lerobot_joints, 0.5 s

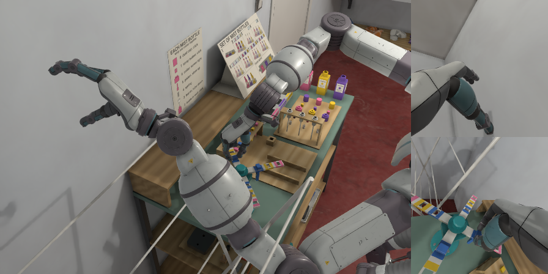R joints 130 16 -104 101 73 -51 49, 682 213 222, -2 -1 -100, 69 72 -2, 5, tips 22 41 153, 23 78 155, 9 56 79. L joints 84 56 -10 88 8 -29 33, 866 667 702, 91 37 -18, -20 0 -98, 119, tips 21 14 152, 30 -130 154, 6 -130 154. Torso joints 438. Camera 232 1080 1158, 42 -63 -65, -85 -53 -4
{"right_j1.pos": 129.7, "right_j2.pos": 15.7, "right_j3.pos": -103.5, "right_j4.pos": 101.2, "right_j5.pos": 73.4, "right_j6.pos": -51.1, "right_j7.pos": 48.7, "right_grip.pos": 4, "right_thumb_x.pos": 22.0, "right_thumb_y.pos": 41.1, "right_thumb_z.pos": 152.6, "right_index_x.pos": 23.4, "right_index_y.pos": 77.5, "right_index_z.pos": 154.8, "right_middle_x.pos": 9.0, "right_middle_y.pos": 55.8, "right_middle_z.pos": 78.9, "left_j1.pos": 83.9, "left_j2.pos": 56.3, "left_j3.pos": -10.3, "left_j4.pos": 88.2, "left_j5.pos": 7.7, "left_j6.pos": -28.8, "left_j7.pos": 33.3, "left_grip.pos": 100, "left_thumb_x.pos": 21.4, "left_thumb_y.pos": 13.5, "left_thumb_z.pos": 151.9, "left_index_x.pos": 29.9, "left_index_y.pos": -129.6, "left_index_z.pos": 153.6, "left_middle_x.pos": 5.8, "left_middle_y.pos": -130.2, "left_middle_z.pos": 154.5, "t1.pos": 438.1}

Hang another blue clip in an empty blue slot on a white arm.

{"right_j1.pos": 129.7, "right_j2.pos": 15.7, "right_j3.pos": -103.5, "right_j4.pos": 101.2, "right_j5.pos": 73.5, "right_j6.pos": -51.1, "right_j7.pos": 48.7, "right_grip.pos": 7, "right_thumb_x.pos": 21.8, "right_thumb_y.pos": 39.6, "right_thumb_z.pos": 152.2, "right_index_x.pos": 23.3, "right_index_y.pos": 79.7, "right_index_z.pos": 154.9, "right_middle_x.pos": 9.0, "right_middle_y.pos": 56.0, "right_middle_z.pos": 79.0, "left_j1.pos": 83.9, "left_j2.pos": 56.3, "left_j3.pos": -10.3, "left_j4.pos": 88.2, "left_j5.pos": 7.7, "left_j6.pos": -28.8, "left_j7.pos": 33.3, "left_grip.pos": 100, "left_thumb_x.pos": 21.4, "left_thumb_y.pos": 13.5, "left_thumb_z.pos": 151.9, "left_index_x.pos": 30.0, "left_index_y.pos": -129.6, "left_index_z.pos": 153.6, "left_middle_x.pos": 5.8, "left_middle_y.pos": -130.1, "left_middle_z.pos": 154.5, "t1.pos": 438.1}
